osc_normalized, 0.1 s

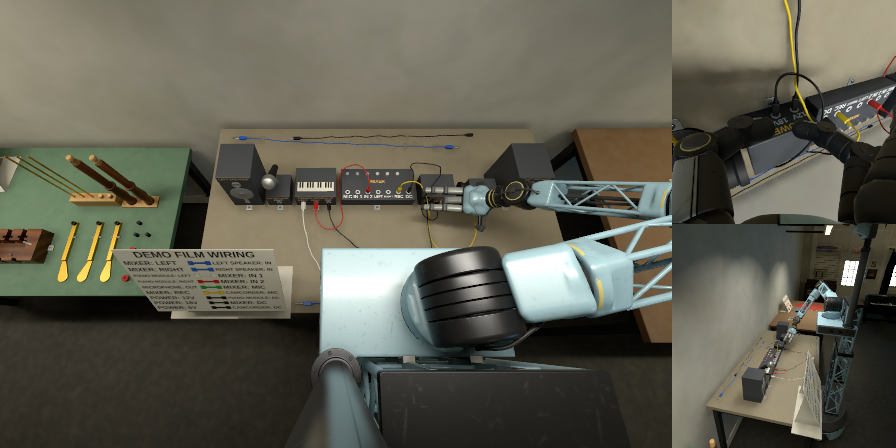R 463 -212 95, 26 45 -86, 0 89 46, 18, tips 0 -22 158, 30 124 157, 0 19 160, -30 125 157. Base. Head 0 69. Camera -4 203 1114, 36 0 -93, 0 -100 0

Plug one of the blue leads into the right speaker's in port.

[-0.001, -0.001, 0.086, 0.000, 0.000, 0.000, 0.76, 0.000, 0.000, 0.000, 0.000, 0.000, 0.000, 0.000, 0.000, 0.000, 0.000, 0.000, 0.000, 0.000, 0.000, 0.000, 0.000, 0.000]
